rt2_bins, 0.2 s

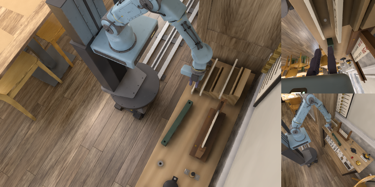R 553 -102 962, 8 -35 -93, 100 0 8, 19. Base. Camera 682 -569 2021, -30 27 -91, 87 48 -15

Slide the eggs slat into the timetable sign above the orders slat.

0 125 133 125 128 128 128 188 128 128 128
